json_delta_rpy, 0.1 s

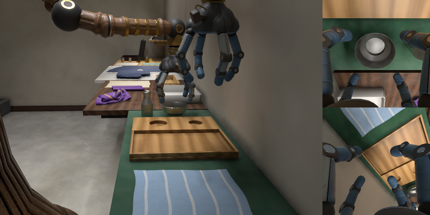R 649 -440 1051, 0 0 -100, 0 100 0, 88, tips 0 -54 179, 54 0 179, 0 54 179, -54 0 179. L 697 -1 894, 0 0 -100, -84 -55 0, 137, tips 0 78 179, 78 0 179, 0 -78 179, -78 0 179. Base. Camera 334 -1105 1159, 26 93 -26, 96 -26 1

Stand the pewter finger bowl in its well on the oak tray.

{"left": {"position": {"x": 0.0, "y": 1.0, "z": -11.9}, "grip": 0.67, "thumb": {"thumb_x": 0.0, "thumb_y": -1.1, "thumb_z": 0.0}, "index": {"index_x": -1.9, "index_y": 0.0, "index_z": 0.0}, "middle": {"middle_x": 0.0, "middle_y": 1.9, "middle_z": 0.0}, "ring": {"ring_x": 1.9, "ring_y": 0.0, "ring_z": 0.0}}}
